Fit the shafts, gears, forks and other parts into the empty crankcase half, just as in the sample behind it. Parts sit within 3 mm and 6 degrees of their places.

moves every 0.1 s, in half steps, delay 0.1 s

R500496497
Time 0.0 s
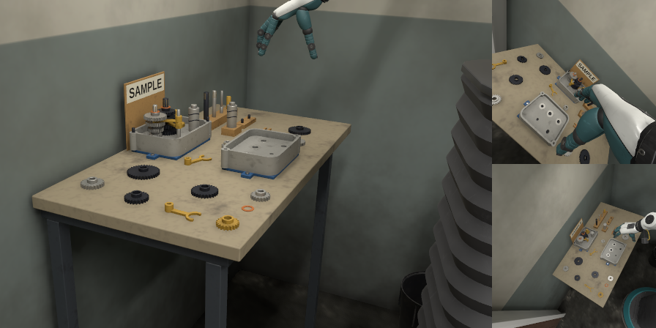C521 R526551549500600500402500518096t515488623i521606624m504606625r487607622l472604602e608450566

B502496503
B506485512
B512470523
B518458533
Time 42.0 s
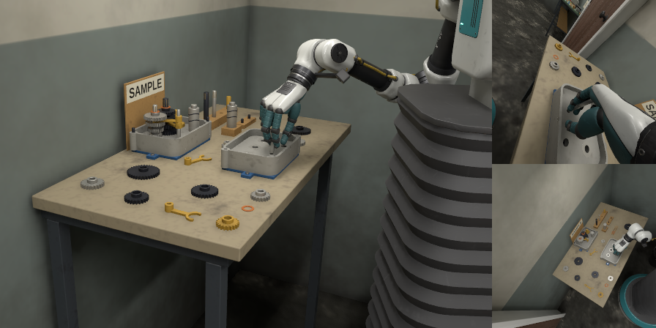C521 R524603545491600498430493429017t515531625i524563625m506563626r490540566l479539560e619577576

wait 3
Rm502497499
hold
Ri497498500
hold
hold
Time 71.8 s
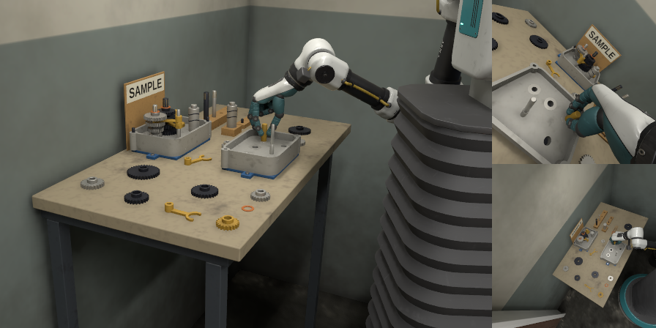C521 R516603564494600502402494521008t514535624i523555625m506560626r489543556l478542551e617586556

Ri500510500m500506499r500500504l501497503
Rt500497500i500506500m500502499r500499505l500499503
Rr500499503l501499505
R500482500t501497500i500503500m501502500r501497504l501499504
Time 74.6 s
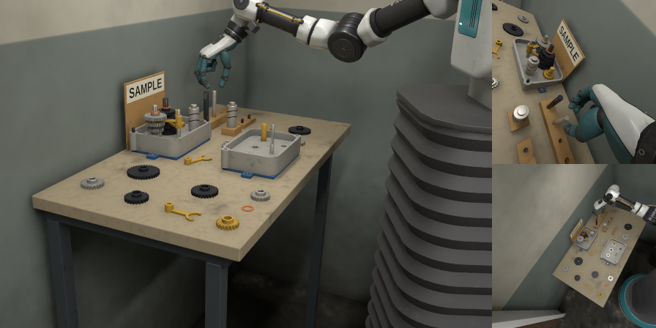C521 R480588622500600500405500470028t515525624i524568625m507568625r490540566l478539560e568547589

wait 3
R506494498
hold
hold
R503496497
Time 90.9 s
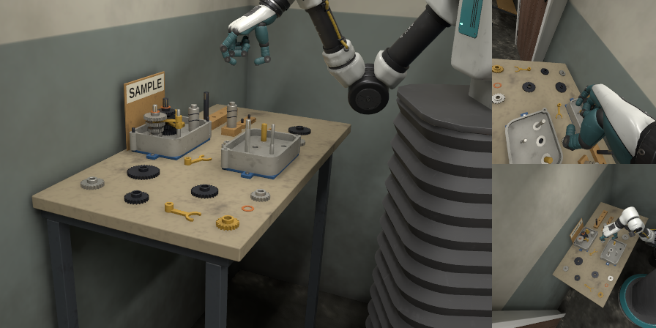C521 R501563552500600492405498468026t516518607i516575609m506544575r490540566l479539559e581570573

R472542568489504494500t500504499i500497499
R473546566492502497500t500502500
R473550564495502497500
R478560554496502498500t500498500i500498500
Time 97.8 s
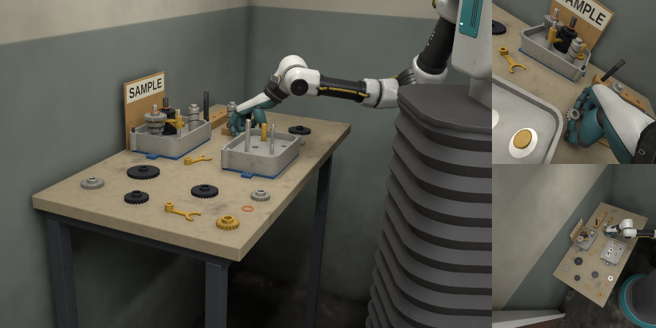C521 R504617585494598483407500537012t518528607i518566608m506544574r490540566l478539560e611577576

Rt500502500i501495500
Rt500501499i501497498r500500499
Rt501509495i502491494m500500497r500500497l501500498
Rt502516492i503485490
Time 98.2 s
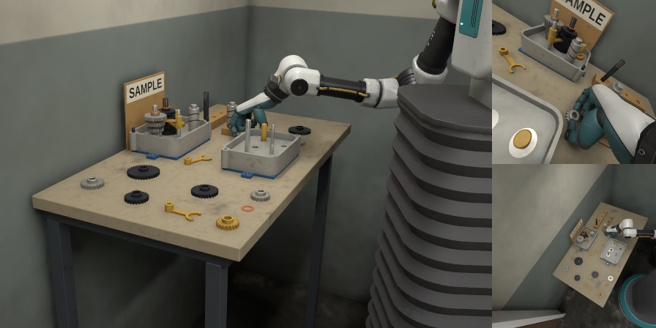C521 R505617585494598483407500537009t517529607i518562608m506544574r490540566l478539560e611577577

Rt502518491i503484490m500500497r500500497l501501497
Rt502519491i502481490m500500497r500500497
Ri500481489m500500497r500500497l501500498
R499492499m500500497r500500497l500500498
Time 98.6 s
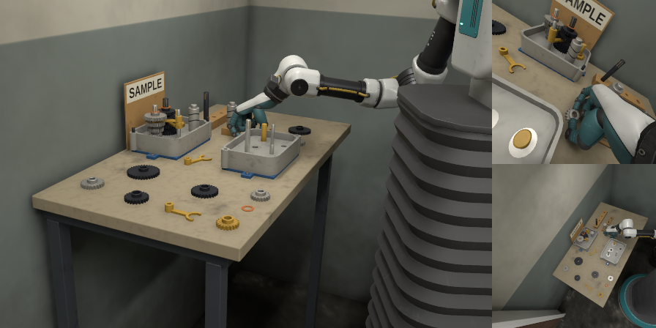C521 R504617585493598483407500537008t517530607i518562608m506544570r490540562l479540556e611577577

R499486499m500500497r500500497l500500498
R500470497
R501460499i502481488m500500497r500501497l500501498
R501470499
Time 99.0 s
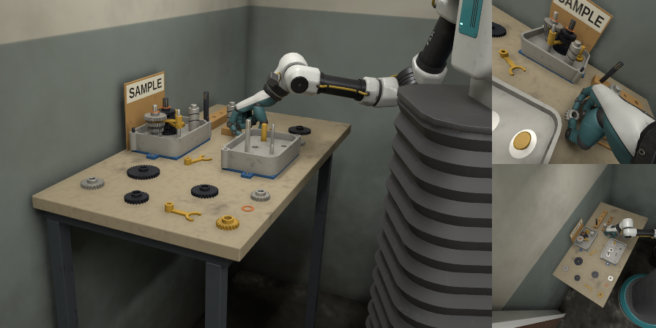C521 R504615585493598483407500537007t517530607i520562609m506544567r490540559l479540554e610576578

R501486499m500500497l500501498
hold
Rt503519489m500501498r500501499l500501498
hold
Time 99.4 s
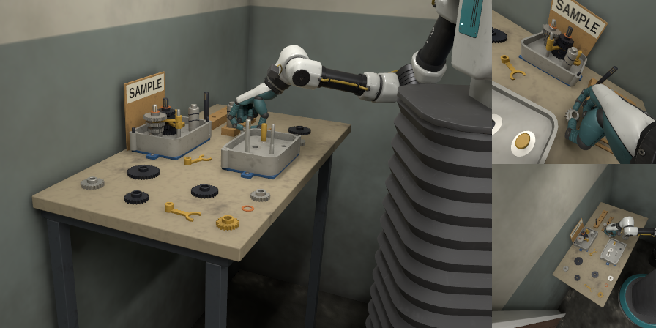C521 R505611585494598483407500537007t517530607i519562609m506544563r490541557l478541552e611575580

R500484497
R500458494r499501499
R498438480503494503500
R498432456507484505500
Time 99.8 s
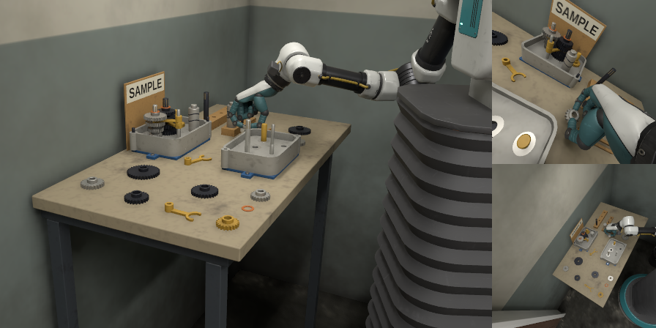C521 R504606584493598484407500537008t518530607i519562609m506545562r490542556l478542551e610573582

R498438435509474508500
R498450425511470509500
R498458422511468509500
R498460422512468508500
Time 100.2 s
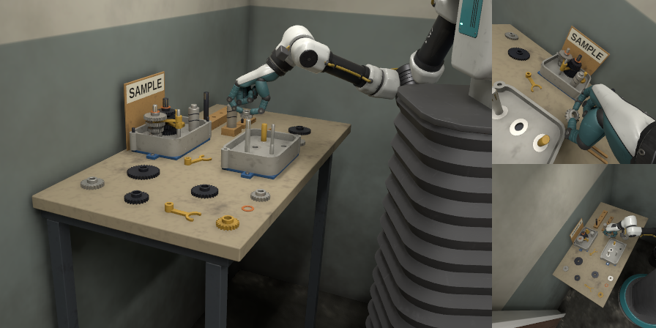C521 R504595572490599489402492519008t518530607i519562609m506545562r490542556l478542551e608578575

R498460422512470508500
R498462422511470509500
R498462419511468509500
R498462422509468508500
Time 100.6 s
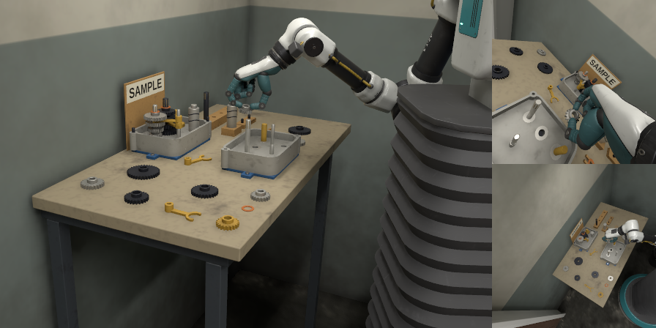C521 R503587556486599495401485496008t518530607i519562609m506545562r490542556l478542551e602584557

R499472432509474508500
R499490445508480506500
R501502467505486503500
R501502486
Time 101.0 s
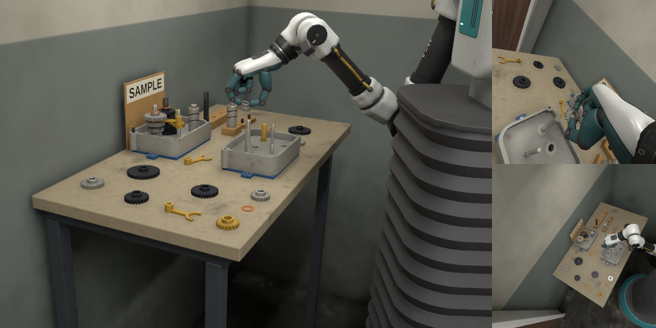C521 R503584543481598498404481478008t518530607i519562609m506545562r490542556l478542551e598587542

hold
hold
hold
hold
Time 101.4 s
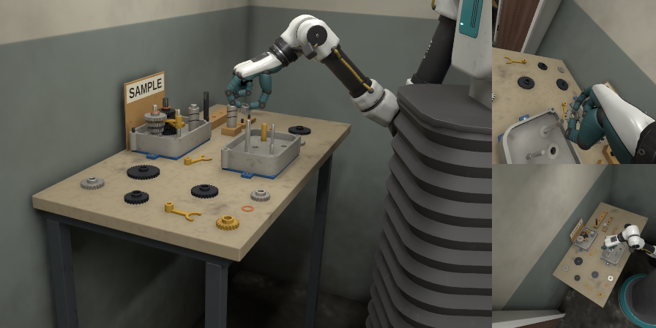C521 R503584542481598498405481476008t518530607i519562609m506545562r490542556l478542551e598587542

hold
R500496497
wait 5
R515510490500502503500
R526522485t504519490r500501500
R524520484500502503500
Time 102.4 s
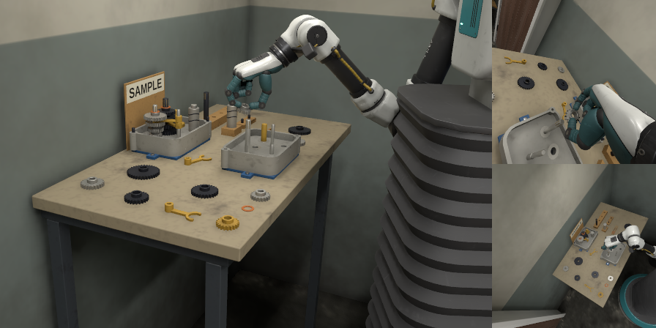C521 R504586541480598498405480477008t518530607i519562609m506545562r490542556l478542551e602588539

R509508492
R499504499
R496504501500500497500
R496502501492500485500
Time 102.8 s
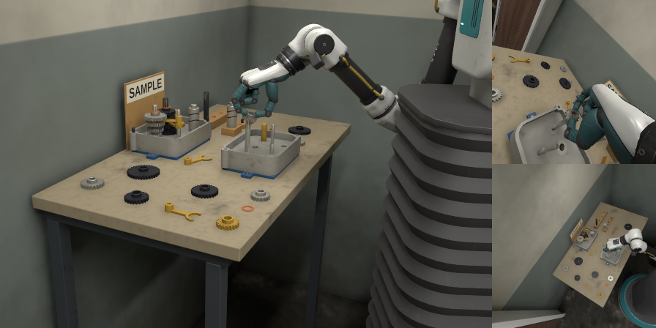C521 R506588540479598498405479477008t519530607i519562609m506545562r490543556l478542551e604588538

R496500501484500476500
R494500502482500471500
R496502501482500471500
R497500500487500479500
